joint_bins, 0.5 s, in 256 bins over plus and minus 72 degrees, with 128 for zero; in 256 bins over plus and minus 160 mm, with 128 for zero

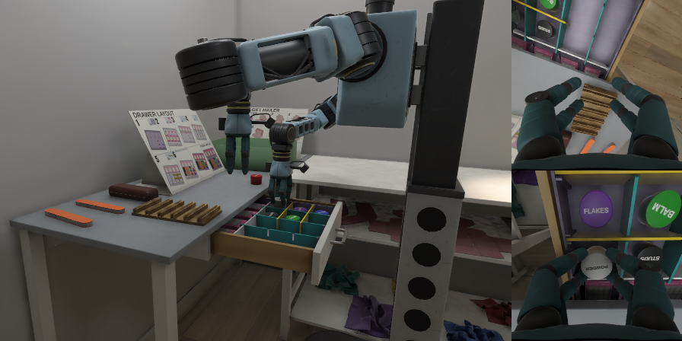R joints 49 39 -88 117 51 -83 -15, 323 -94 61, 0 0 -100, -8 100 0, 23, tips 19 -19 130, 19 20 131, -19 20 131, -19 -20 131. L joints 64 57 -74 134 76 -95 9, 341 167 218, 0 -1 -100, -43 90 -1, 40, tips 19 28 131, 19 -28 131, -19 -28 131, -19 28 131. Torso joints 699. Base. Camera -50 875 384, 42 -88 -21, -90 -44 2

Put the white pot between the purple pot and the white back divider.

126 127 126 124 125 131 127 57 128 122 129 128 138 131 128 139 131 128 117 131 128 128 128 128 128 128 128 91 128 128 128 128 128 128 128 128 128 128 128 128 128 128 128 128
